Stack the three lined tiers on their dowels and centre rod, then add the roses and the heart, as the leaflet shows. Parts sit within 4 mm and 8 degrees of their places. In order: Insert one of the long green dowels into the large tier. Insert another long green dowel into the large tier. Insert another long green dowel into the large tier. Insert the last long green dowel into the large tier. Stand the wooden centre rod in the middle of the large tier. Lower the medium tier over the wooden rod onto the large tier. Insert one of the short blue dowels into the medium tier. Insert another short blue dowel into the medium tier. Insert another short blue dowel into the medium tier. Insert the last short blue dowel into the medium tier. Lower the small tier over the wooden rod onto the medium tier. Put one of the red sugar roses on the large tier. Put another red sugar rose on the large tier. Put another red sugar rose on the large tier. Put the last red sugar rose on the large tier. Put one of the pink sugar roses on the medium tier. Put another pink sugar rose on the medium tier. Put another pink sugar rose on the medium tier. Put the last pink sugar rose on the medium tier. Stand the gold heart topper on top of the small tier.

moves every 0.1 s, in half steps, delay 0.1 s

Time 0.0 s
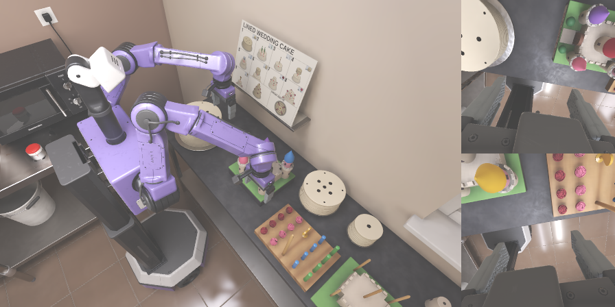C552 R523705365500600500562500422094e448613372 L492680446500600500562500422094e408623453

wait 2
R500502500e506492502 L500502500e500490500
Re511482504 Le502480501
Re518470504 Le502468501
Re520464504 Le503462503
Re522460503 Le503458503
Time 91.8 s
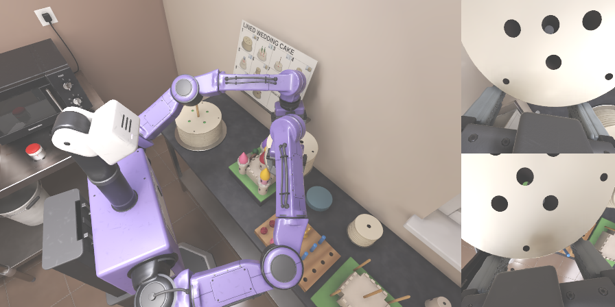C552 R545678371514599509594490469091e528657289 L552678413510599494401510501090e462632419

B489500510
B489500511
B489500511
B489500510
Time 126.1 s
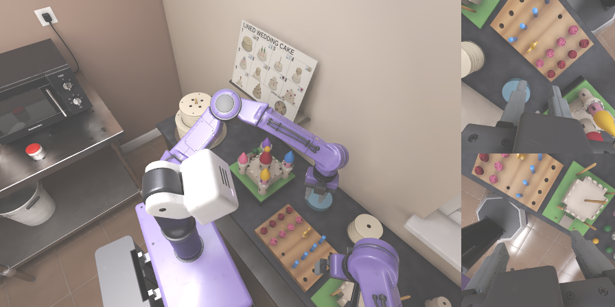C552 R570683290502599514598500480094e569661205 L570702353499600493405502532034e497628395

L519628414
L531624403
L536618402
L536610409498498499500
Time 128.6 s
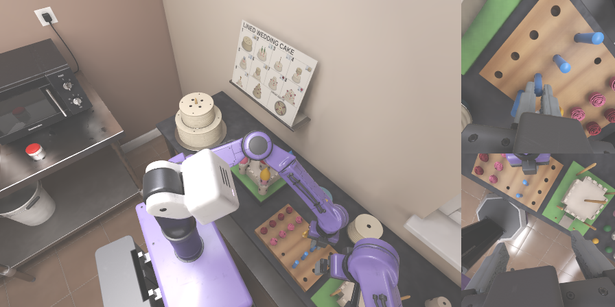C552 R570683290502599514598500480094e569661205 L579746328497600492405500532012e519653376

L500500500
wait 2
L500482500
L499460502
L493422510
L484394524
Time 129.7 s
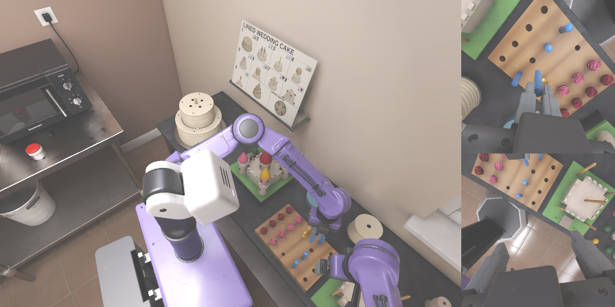C552 R570683289502599514598500480094e569661205 L575725334498600492405501532012e512639384

L438388600501498503500e405444573
L435394605e400452571
L434400609e394464567
L432404613499498502500e392472562
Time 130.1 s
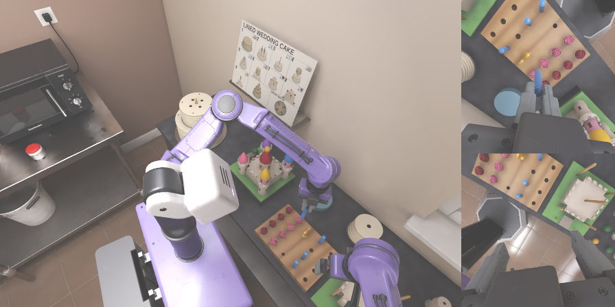C552 R570683290502599514598501480094e569662205 L564705351498600492405501530012e496629397

L433410617e394482556
L432416621e393490552
L432424627501498503500e397500547
L432432632e401510542
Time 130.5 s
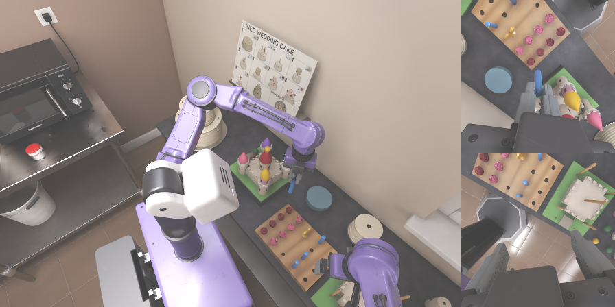C552 R570683290502599514598500480094e569661205 L553689370498600491404501530012e477625407

L433442636e408520538
L434454641
L435468645
L436482647502498501500
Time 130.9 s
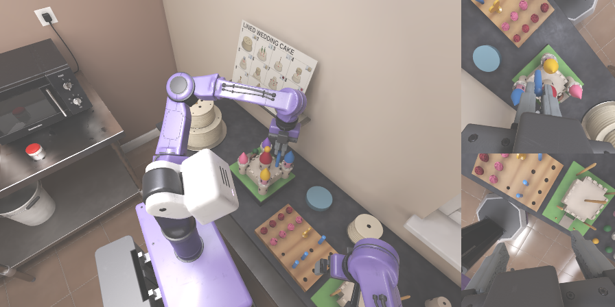C552 R570683290502599514598500480094e569661205 L542678393498600491404501529012e460628414

L435498649502496501500
L435510649501492503500
L431520648501488503500e446554523
L426526644501484503500e449558521
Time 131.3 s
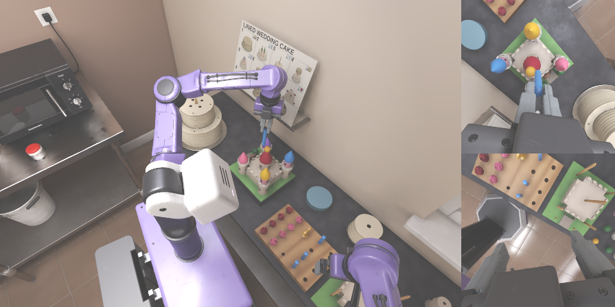C552 R570683290502599514598500480094e569661205 L531677417499600491404501527012e448634418

L419530640502478501500
L412532636502474501500
L404530629502468501500
L395524624501462503500
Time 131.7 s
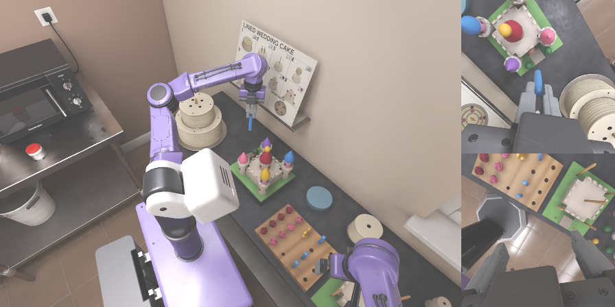C552 R570683290502599514598500480094e569661205 L518681441499600491401501516012e439644421

L387518617499456502500
L382514611499452502500
L378510606499448502500e466560502
L375506603501446503500
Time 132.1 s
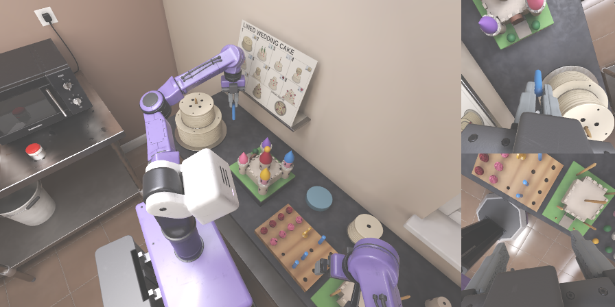C552 R570683290502599514598500480094e569661205 L499684461502600491400501492012e431653422

L370504599501444503500
L369502593501442503500
L376502584501444503500
L388504573501448503500
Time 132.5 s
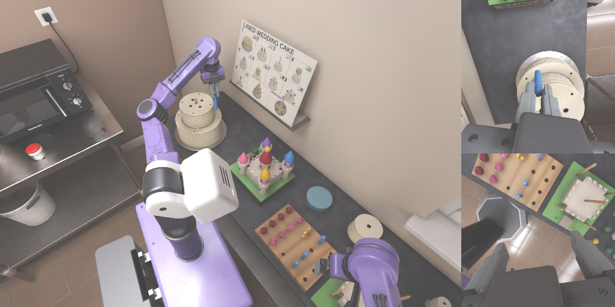C552 R570683290502599514598500480094e569661205 L478685478504600492408501461012e427661422

L416510553501462503500
L445516533501476503500
L474514515
hold
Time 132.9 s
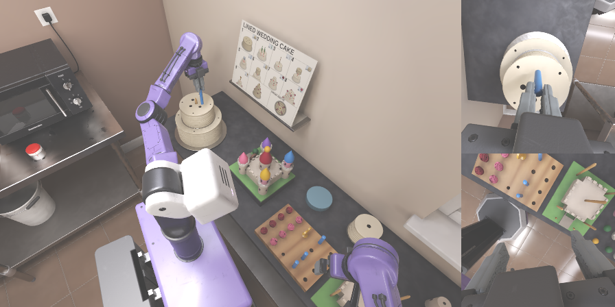C552 R570683290502599514598500480094e569661205 L462686488506600493420500440012e425662421

hold
hold
L494510504
L491520510
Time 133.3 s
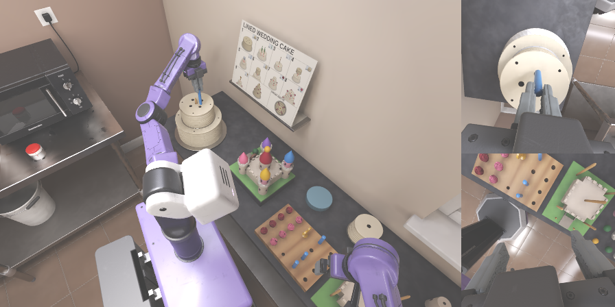C552 R570683290502599514598500480094e569661205 L461687489505600494421500439012e425663421

L490528511
L490530511
L494530506502500501500
L497532503
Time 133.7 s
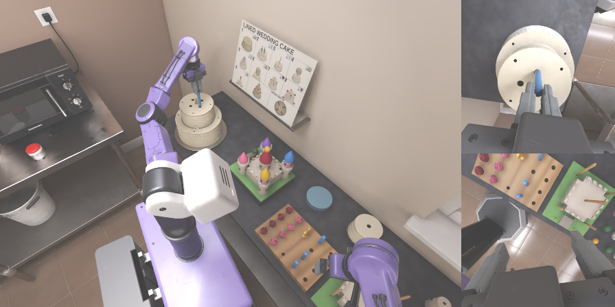C552 R570683290502599513598500480094e569661205 L459692491505600493421500438012e425664421

L500544500
L500560500
L500576500
L500582500e483530493
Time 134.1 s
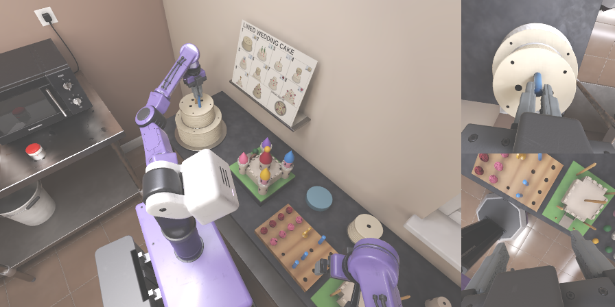C552 R570683290502599514598500480094e569661205 L459700491505600494421500438012e424668421

L500572500
L501556498
L501532498
hold
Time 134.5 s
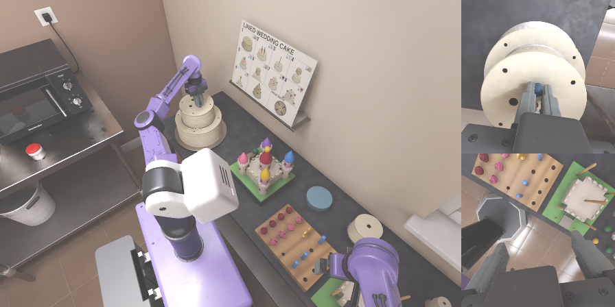C552 R570683290502599513598500480094e569661205 L459712491505600494421500438012e421672420

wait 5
L501498498
hold
hold
L501498498498500499513
hold
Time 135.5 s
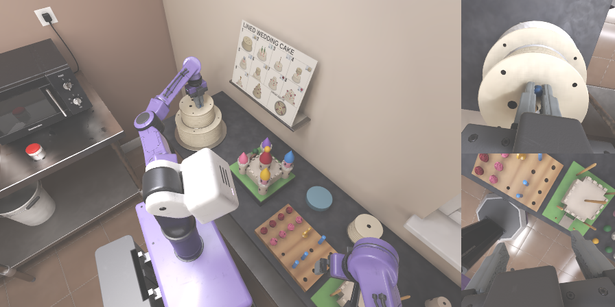C552 R570683290502599513598500480094e569661205 L459713491505600494421500438012e421673419

hold
hold
hold
hold
hold
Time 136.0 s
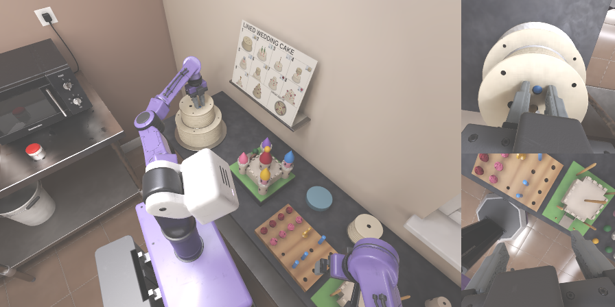C552 R570683290502599513598500480094e569661205 L459713490505600493421500438025e421673419

L503486497
L508474488500502500503
L524466457501506498500
L540468422499510497503
L556480390497516497500
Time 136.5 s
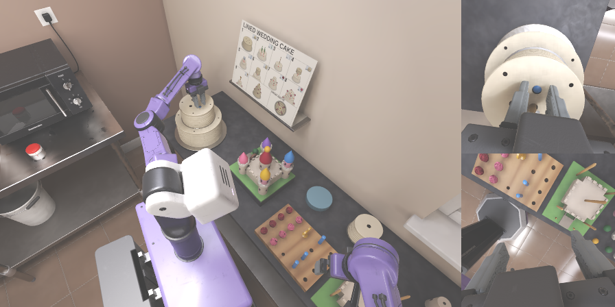C552 R570683290502599513598500480094e569661205 L461710488505600493421500439028e421673419

L565490370494520498503
L571500357492520498500
L574506354492520498500
L575510352492520498500
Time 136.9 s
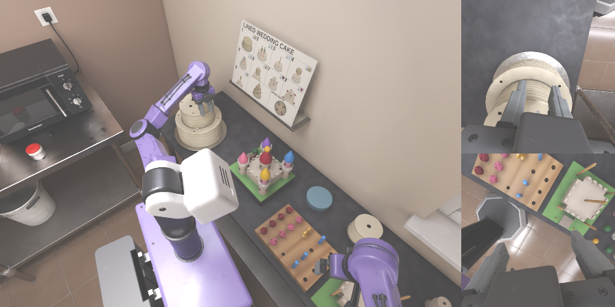C552 R570683290502599513598500480094e569661205 L471707468506599492415501448034e415681415

L575512352492520498500e485518487
L575514352492518498500
L573514351492516498500
L573512351492516498500
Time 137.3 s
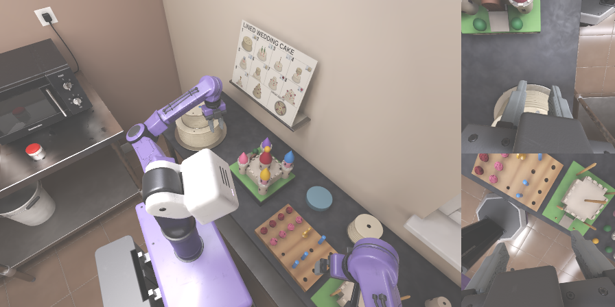C552 R570683290502599513598500480094e569661205 L484709444506599488409500458034e412684412

L573512351492514498500
L573512351492514498500
L575510352494512498500
L577510352494512498500
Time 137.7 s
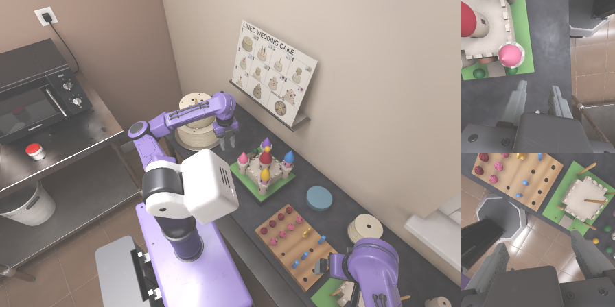C552 R570683290502599513598500480094e569661205 L497711419505599485406500465034e414681415

L578512355494510498500
L581516358495512496500
L585518359495514496500
L588522362493518496500
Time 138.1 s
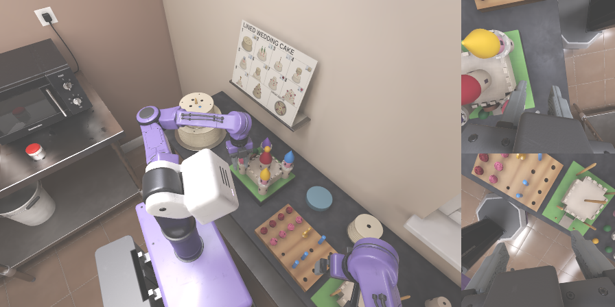C552 R570683290502599513598500480094e569661205 L510713394504598482404499472034e426666422

L592526366492518498500
L597530369490520497500
L599532370490522497500
L600536371489526496500e673468459
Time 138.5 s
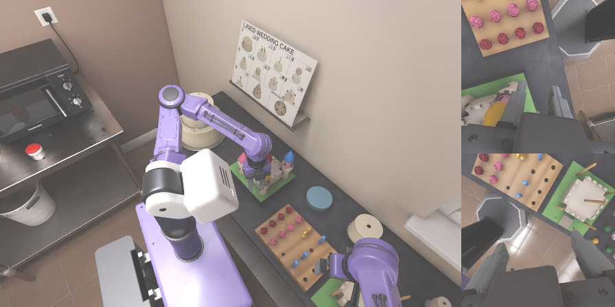C552 R570683290502599513598500480094e569661205 L525717372503598479402499482034e452645423

L600538371489528496500e668494449
L602540373488528498500e660516440
L603542376490528499500e651530429
L604546378490528499500e641546421
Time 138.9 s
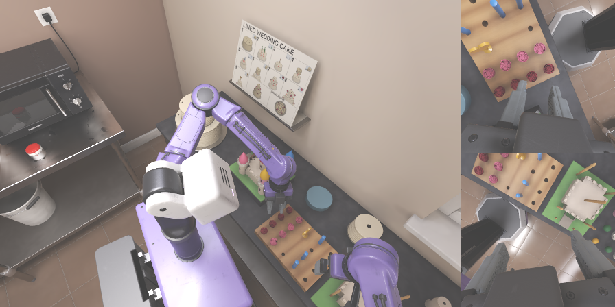C552 R570683290502599513598500480094e569661205 L542723350499596474400499498034e482641415

L604550380490528499500e629558413
L597552386490528499500e613566410
L587554398490526499500e594568410
L566550425492518498500e564560432
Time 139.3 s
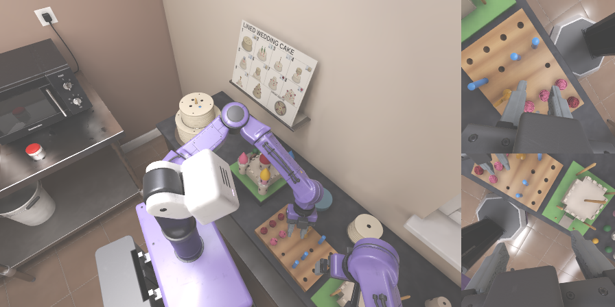C552 R570683290502599513598500480094e569661205 L560731331493595469401498515034e505650400

L540542454495510496500
L519526479497504497500
L506514494499502497500
L503504499
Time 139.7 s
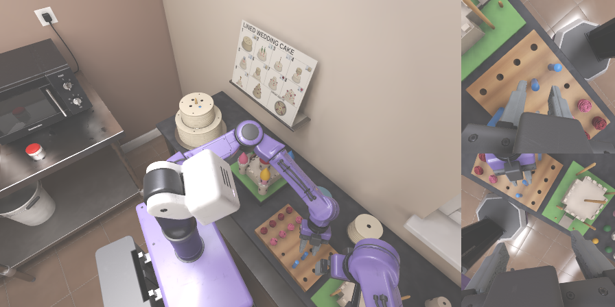C552 R570683289502599514598500480094e569661205 L568739320491594467403499523034e514658391

hold
hold
L502514501
L499526502
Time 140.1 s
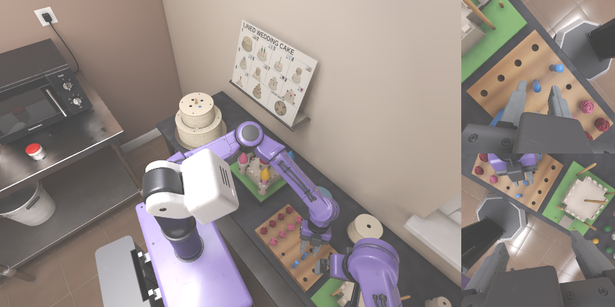C552 R570683290502599514598500480094e569661205 L569739320491594467403500524034e514659390

L499538502
L501536503501500498500
L502526501
hold
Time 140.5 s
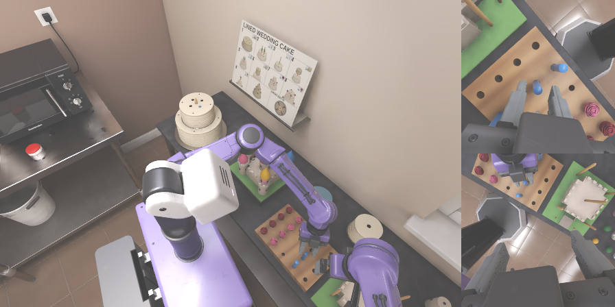C552 R570683290502599514598500480094e569661205 L569744321492594467403500524034e515661390

hold
L498500499500500500486
hold
L500500500
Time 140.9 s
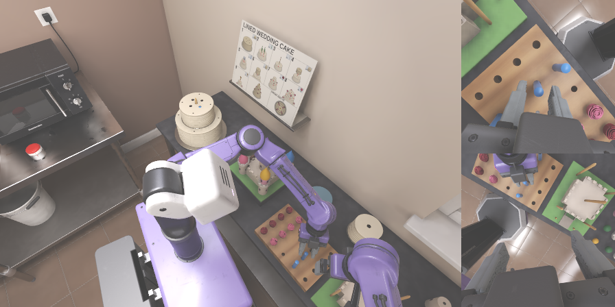C552 R570683290502599514598500480094e569661205 L569746320492594467403500524023e515662390

hold
L500500500500500500480
hold
hold
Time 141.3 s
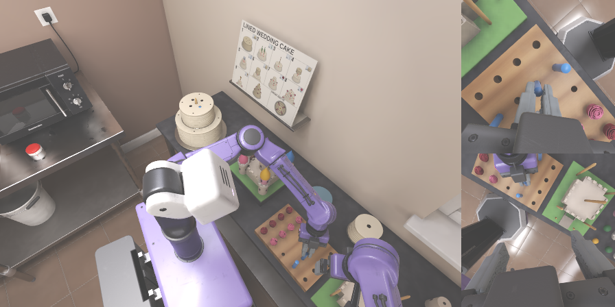C552 R570683290502599514598500480094e569661205 L569746320492594467403500524012e515662390

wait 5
L499500502
hold
hold
L498486499
L497466501
L496432507500498500500
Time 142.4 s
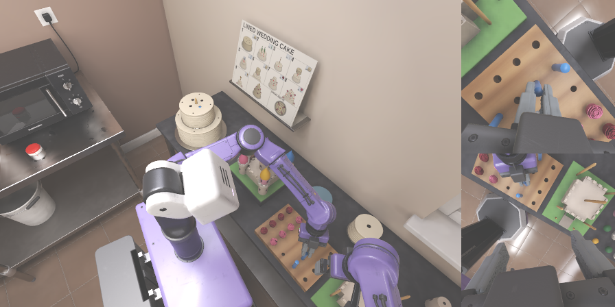C552 R570683290502599514598500480094e569661205 L569745321492594467403500524012e515662390

L489406515500494500500e474448527
L474392536500486500500
L454394559500478500500
L437406585499468502500
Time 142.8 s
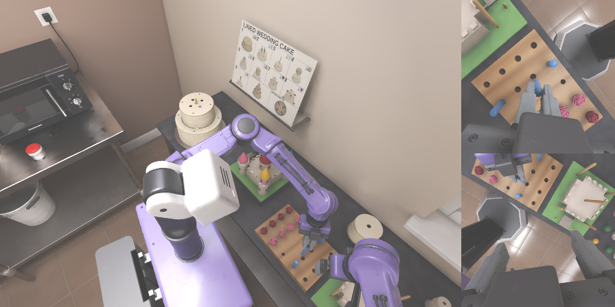C552 R570683289502599514598501480094e569661205 L566730324494594467402501519012e511654394

L424422600499462502500e388440588
L416438610499456502500e371454589
L413450613499456502500e360470583
L413460615499454502500e348482573
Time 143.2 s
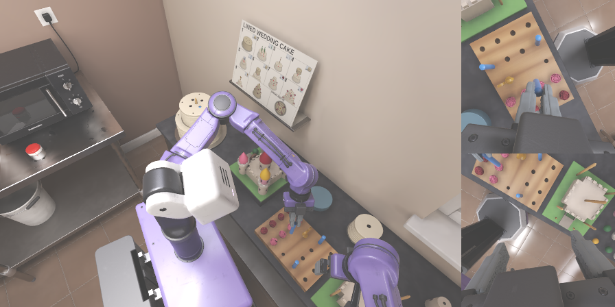C552 R570683290502599514598501480094e569661205 L554717341502594466400501496012e493642408

L412466617499452502500e341498562
L411470619501452503500e334514552
L411474619501450503500e332536540
L411478621501452503500
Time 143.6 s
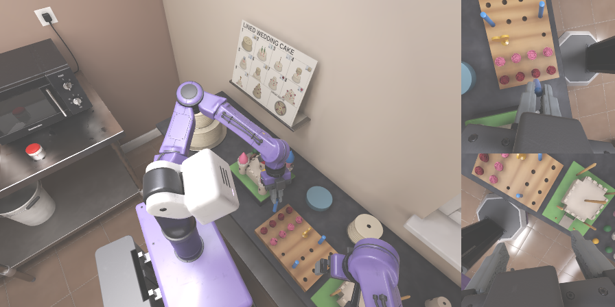C552 R570683290502599514598501480094e569661205 L539710361512594467405501468012e465641420

L411480619501450503500
L413480619501450503500
L415480620501448503500
L415480620499448502500
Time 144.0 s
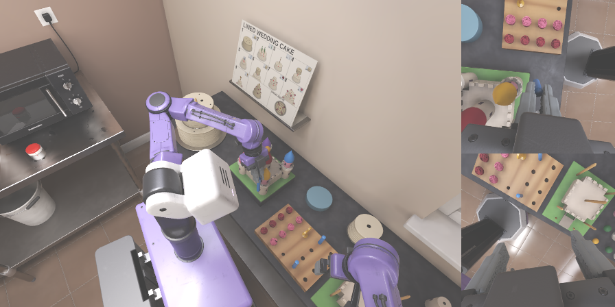C552 R570683290502599514598501480094e569662205 L524706381521594472418501442012e436654423

L417482622499448502500e401644454
L417482622501446503500e417618446
L416482624501446503500e436588444
L416480624501446503500e446568447
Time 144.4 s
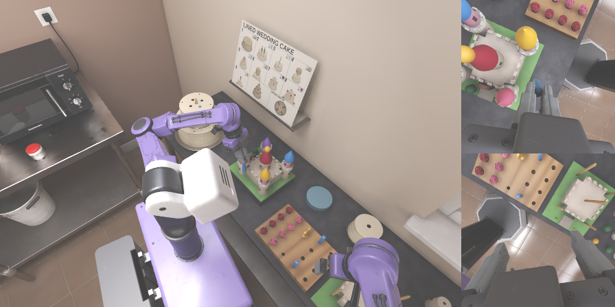C552 R570683290502599514598500480094e569661205 L510703401529593479440501420012e417679416

L415480626501446503500e456550452
L415480626501446504500e464528463
L417478627501446504500e469514471
L417476627501448503500e478506478
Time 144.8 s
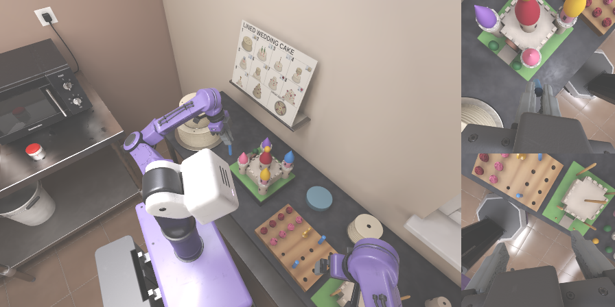C552 R570683290502599514598500480094e569661205 L495699422533594489467500405012e409689408

L417476627501448503500e484502484
L417476627502450501500
L418476625499450502500
L419476627500452500500
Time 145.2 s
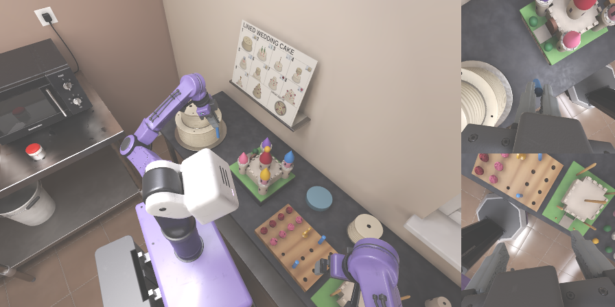C552 R570683290502599514598500480094e569661205 L482695443535594499497500400012e405690405

L417476627501452503500
L417476627502454501500e513482519
L417476627501454503500e518480523
L417476627502454501500e524476529
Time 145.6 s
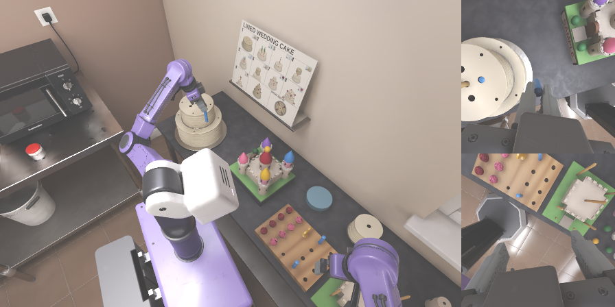C552 R570683290502599514598500480094e569661205 L468691465534594508524499403012e405687406

L418478625501456503500e526468529
L423482616502458501500e528468530
L433486603502464501500
L451496575502474501500
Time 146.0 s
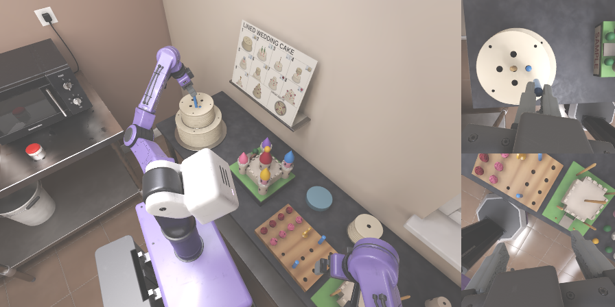C552 R570683290502599514598500480094e569661205 L454687485531594515547499412012e410682411

L468504547501484503500
L484506522501492503500
L493504508
L499500502502498501500
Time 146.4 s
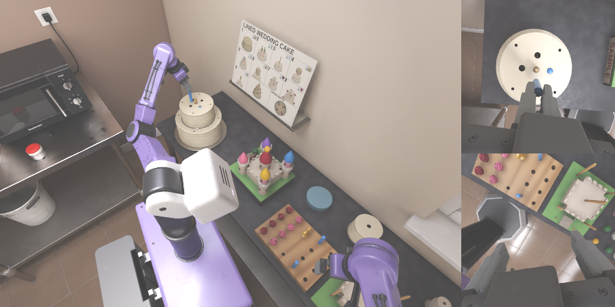C552 R570683290502599514598500480094e569661205 L449688493529594518555500417012e413679414

L500500500
hold
L498502499
L497510497
